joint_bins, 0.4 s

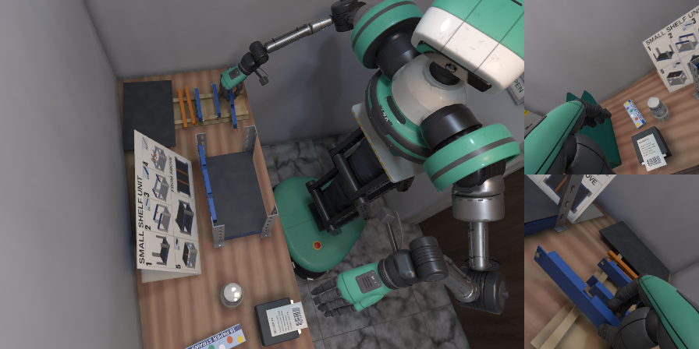R joints -30 52 11 102 50 -39 4, 367 -444 82, 0 0 -100, 100 2 0, 7, tips 18 34 124, 22 58 126, 5 55 125, -13 51 122, -28 52 109. L joints 15 60 16 128 62 -100 25, 397 346 435, 0 0 -100, -100 0 0, 96, tips 15 12 123, 21 -106 124, 4 -106 125, -13 -107 122, -28 -104 102. Torso joints 435. Base. Camera 671 336 1228, -24 -34 -91, -93 36 10

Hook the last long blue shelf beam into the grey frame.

126 129 131 131 129 126 129 0 127 128 128 128 128 128 128 128 128 128 127 128 128 128 128 128 128 128 128 128 128 128 255 128 128 128 128 128 128 128 128 128 128 128 128 128 128 128 128 128 128 128
